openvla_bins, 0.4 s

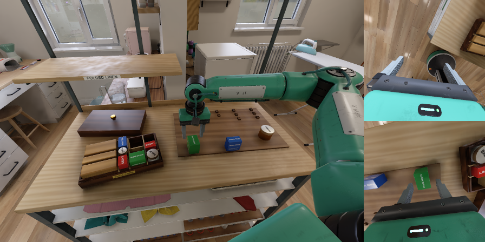R 45 56 624, -1 78 63, -99 8 -11, 61. L -581 104 303, 0 78 63, 92 -24 30, 110. Base. Head -23 39. Camera 541, 0 -77 -63

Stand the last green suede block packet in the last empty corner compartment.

132 131 133 128 124 125 142 128 128 128 128 128 128 255 128 128 128 128 128
